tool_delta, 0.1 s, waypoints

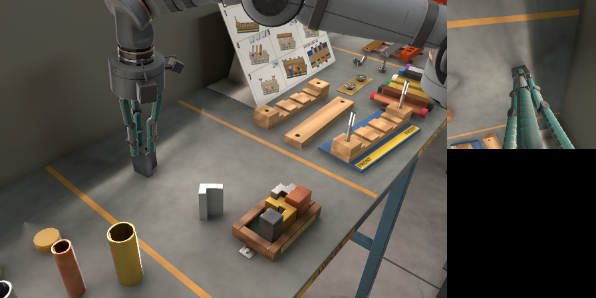R -171 495 688, -8 100 3, -99 -8 9, 23. Base. Camera 567, 0 59 81, 100 0 0

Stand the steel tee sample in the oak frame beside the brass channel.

R500500485500500499477 B500500500
